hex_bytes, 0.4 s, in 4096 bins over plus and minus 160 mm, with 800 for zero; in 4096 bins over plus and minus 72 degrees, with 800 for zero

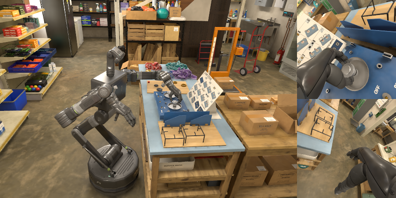R -118 720 1003, 0 100 0, 97 0 -26, 96, tips 15 -12 123, 21 106 124, 4 106 125, -13 107 122, -28 104 102. L 249 852 1486, 0 100 0, -91 0 41, 39, tips 15 -19 124, 23 -73 125, 6 -73 125, -10 -43 56, -22 -42 51. Base. Camera 962, 2 49 87, 100 -3 0

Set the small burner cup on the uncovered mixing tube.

8008008008008008000008008008008008008008008008008008008008008008007E380C7FF800800800BE0800800800800800800800800800800800800800800800800800800
